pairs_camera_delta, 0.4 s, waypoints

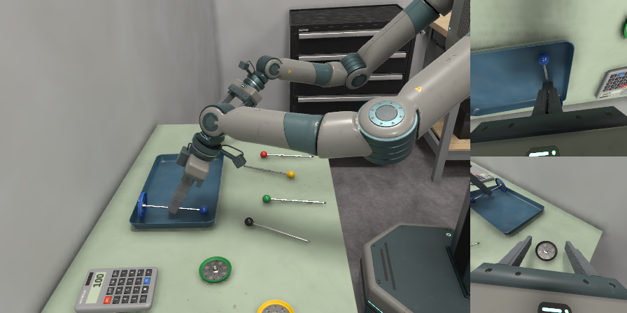R -65 -108 1249, -69 73 1, -46 -44 77, 88. L -152 124 931, -46 79 41, -1 46 -89, 4. Camera 609, -7 -85 -52

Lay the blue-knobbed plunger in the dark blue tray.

R: position x=-5 y=+21 z=+8 | L: position x=+3 y=-4 z=-2 rotation rx=+0.0 ry=+0.1 rz=-0.2 grip=+13
